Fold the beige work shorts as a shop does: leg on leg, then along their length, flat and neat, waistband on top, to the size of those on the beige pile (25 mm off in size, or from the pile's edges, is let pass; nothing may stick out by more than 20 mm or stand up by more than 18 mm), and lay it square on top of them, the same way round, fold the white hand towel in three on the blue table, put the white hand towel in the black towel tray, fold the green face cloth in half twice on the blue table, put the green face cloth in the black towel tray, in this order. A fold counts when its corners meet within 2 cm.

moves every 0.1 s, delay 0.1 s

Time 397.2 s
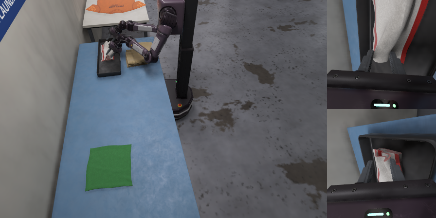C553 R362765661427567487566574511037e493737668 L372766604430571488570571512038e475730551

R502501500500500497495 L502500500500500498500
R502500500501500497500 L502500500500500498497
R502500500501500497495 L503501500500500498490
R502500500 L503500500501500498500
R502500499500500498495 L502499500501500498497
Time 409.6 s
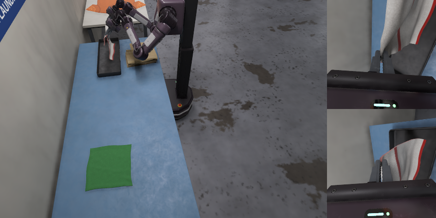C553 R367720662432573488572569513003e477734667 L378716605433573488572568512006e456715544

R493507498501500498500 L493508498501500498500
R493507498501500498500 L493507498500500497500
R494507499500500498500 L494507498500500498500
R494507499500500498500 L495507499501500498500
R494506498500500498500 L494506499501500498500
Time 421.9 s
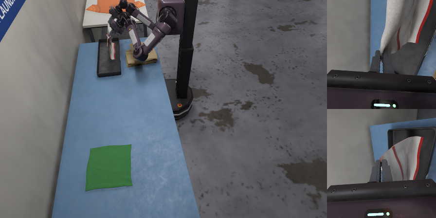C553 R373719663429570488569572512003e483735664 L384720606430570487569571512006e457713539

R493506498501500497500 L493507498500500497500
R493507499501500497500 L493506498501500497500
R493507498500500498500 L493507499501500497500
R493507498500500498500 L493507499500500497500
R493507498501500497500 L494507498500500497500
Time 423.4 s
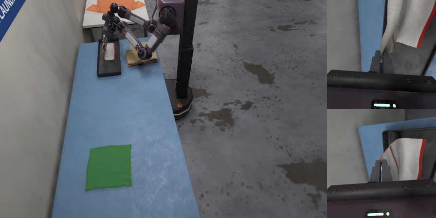C553 R359733660442581490580559514003e470732668 L370734604442581490580558514006e463723555

hold
hold
hold
L501499499500500499500
hold
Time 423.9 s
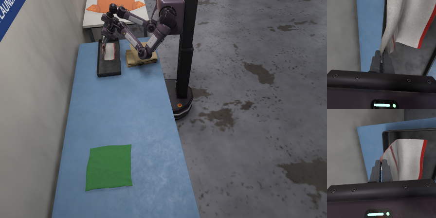C553 R357734660443582490580558514003e469731669 L369735604443582490580558514006e463723556

hold
hold
hold
hold
hold
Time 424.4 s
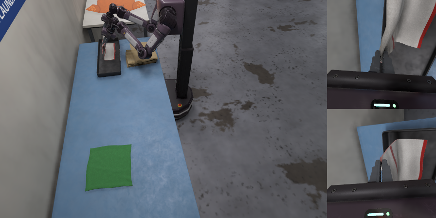C553 R357735660443582490580558514003e469731669 L369735603444582490581557514006e462723556

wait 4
R500499500 L500499499500500501500
R498499499500500501500 L498499499
R496499499 L496499499500500502500
R496499499499500502500 L495498499
R495499498499500503500 L495499498500500502500
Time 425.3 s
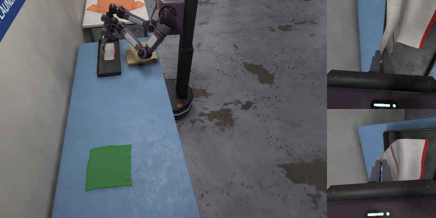C553 R356735659443581490580558514003e469731669 L367735603442581490580559514006e462723556

R495499498 L495498498500500503500
R495498498500501503500 L494499498500500503500
R494499498499501503500 L493499498499500503500
R494499498499500503500e497498495 L493498498499500504500
R493498498499500503500 L492498498500500504500
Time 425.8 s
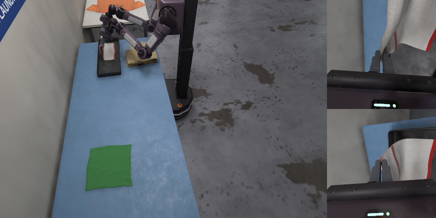C553 R352735659439578490577562513003e468731669 L363735602439578489577562513006e462723556

R493499498500500503500 L492499497500500503500
R492499499500500503500 L492499498500500503500
R492499499500500503500 L491499499500500503500
R492499498499500503500 L490500498499500503500
R492500498499500503500 L491500497499500503500
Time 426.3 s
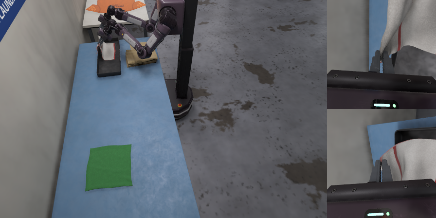C553 R348734658435575489574566512003e467730668 L358735601434575489573567513006e462723557

R494500498500500503500 L493500498500500503500
R497501499 L496501499500500502500
R499501499500500501500 L498502499
R500502500 L499503499500500501500
R500503500 L500505499
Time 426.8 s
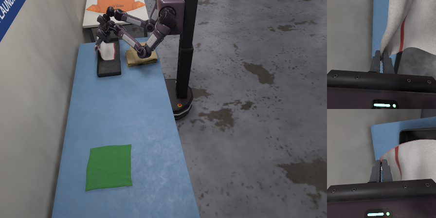C553 R344735657432572488571569512003e466729668 L354736601432572488571569513006e461722558

R501504499 L501506499
R501505499 L501507500
R501505500 L501507500
R501504500 L501506500
R501503500 L501505500
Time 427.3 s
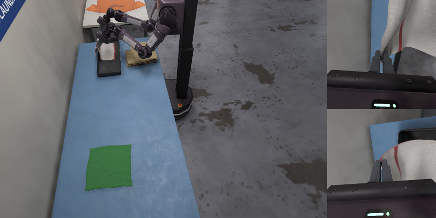C553 R344738657432572488571569512003e467730668 L354740601431572488571569513006e462723559

R501503500 L501504500
hold
hold
hold
hold
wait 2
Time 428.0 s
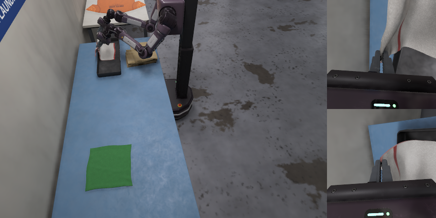C553 R344740657432572488571569512003e467730668 L354742601431572489571569513006e463724559

hold
R503500500 L503500499500500500500
R505502500500500499500 L504501500500500499500
R506503500 L505502500
R506503500500500498500 L506503501500500498500
R507504501501500498500 L507504501500500498500
R507504501501500498500 L507504501500500498500
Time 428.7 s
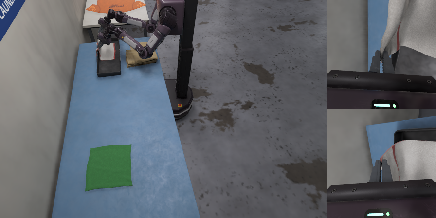C553 R346741657433574488573568512003e468731668 L355743601433573489572568513006e464724559

R508505501500500497500 L508505500500500497500
R508506501500500497500 L508505500501500497500
R508506501501500497500 L508505501501500497500
R509506501501500497500 L508506501500500497500
R509507501501500496500 L508507501500500496500
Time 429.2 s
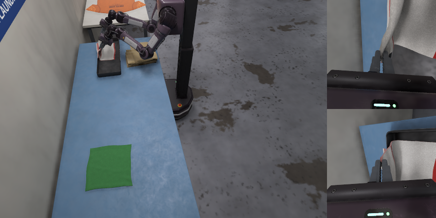C553 R349744658437577489576564513003e470731669 L358746601437577489575564513006e465726559

R509508501501500495500 L508508501501500495500
R508508501501500495500 L508508501501500495500
R508509501501500495500 L508508501501500495500
R508508501501500495500 L508507501501500495500
R508508501501500494500 L508507501501500494500
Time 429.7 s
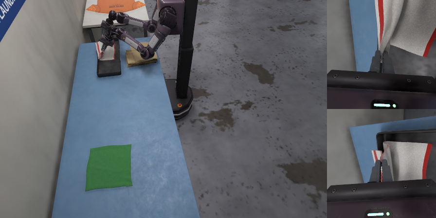C553 R353749659444582490581557514003e471732670 L363751602444582490581557514006e467727561

R508508501501500495500 L507507501501499494500
R508507501501500495500 L507507500501499495500
R507507501501500495500 L507506500501500496500
R506506501501500496500 L507505501501500496500
R506505500501500496500 L505504501501500496500
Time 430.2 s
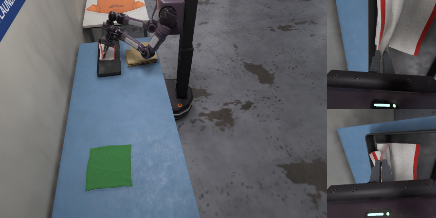C553 R357754660453588492586548515003e470732670 L366755603452587491586548515006e468727564

R506505500500500496500 L504504500501500496500
R505504501500500497500 L504504500500500497500
R504503500501500498500 L504502500500500498500
hold
hold
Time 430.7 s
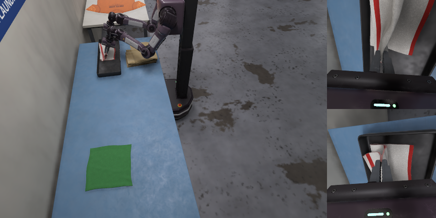C553 R359757660458590493589543515003e470732671 L368758603458590492589543515006e468727566

R501499500
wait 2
R503500500 L501500500500501499500
R505501501500501499500 L502501500501501498500
R506502502 L502502500501501498500
R507503502500501499500 L502504500500502498500
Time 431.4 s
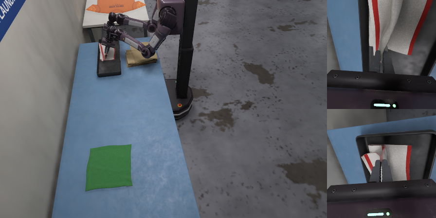C553 R360758660459591493590542514003e471732671 L368758603460591494590541515006e468727567

R508504502500502499500 L503504500500502498500
R507505503500502499500 L503504500501502497500
R507505503500502499500 L503504500501502497500
R507506503500502498500 L503505500501502498500
R506506502500502498500 L503505500500502498500
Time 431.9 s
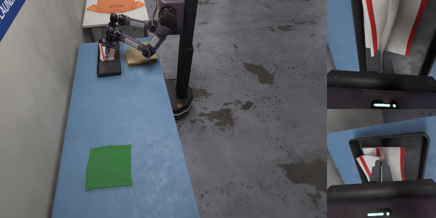C553 R364761662460592494591540511003e473733672 L369761604464593496592537512006e469728569

R505505502501502498500 L503504500
R504504502 L503502500500501499500
R504503502500501499500 L503502500
R503502502 L502501499
hold
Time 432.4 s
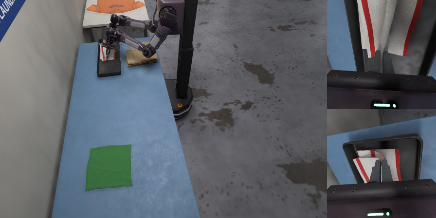C553 R366763663463593496592537509003e475734673 L370763604466594497593535510006e470728570

R501499500
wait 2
R500497499 L500498500
R498496499 L499497499
R497495499 L499496499
R497494499 L499495499
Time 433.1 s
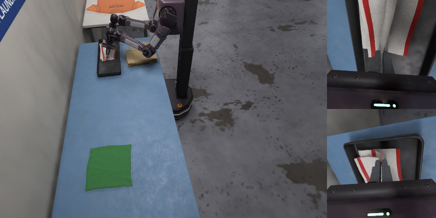C553 R365763663463593496592537509003e474733672 L370763604466594497593535510006e469728570

R496492499501499500500 L498495499500499499500
R496492499 L498495499
R495492499 L497495499
R495492498500499499500 L497494499
R495491498 L497493499500499500500
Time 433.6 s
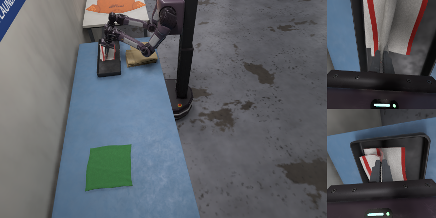C553 R362759663463593496592537511003e470732672 L368760604466594496594534511006e467726570

R494491499 L497493498
R494490499 L497493498
R494490498500499500500 L496493499500499500500
R493490498 L496493499
R493491498501499500500 L497493498500499500500
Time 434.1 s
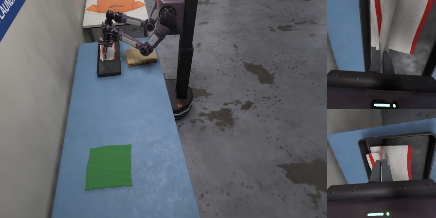C553 R358754662464593495592536512003e465730671 L365757603466594496593534512006e465725571

R494490498 L496493498500499501500
R494490498500499500500 L496493498500499501500
R494490498500499501500 L497493498500499501500
R494491498500499501500 L497493498
R494491498 L496493498500499501500
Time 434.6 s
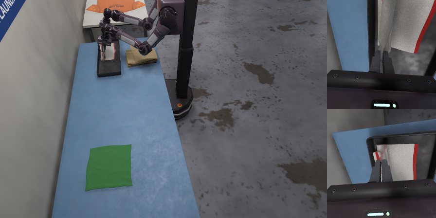C553 R354750661464593495592537514003e461727671 L362754603465594495593535514006e462723571

R494491498500499500500 L496493499
R494492498 L497494499500499501500
R495492499500499501500 L497494498
R496493499 L498495498
R497493499 L498495499500499500500
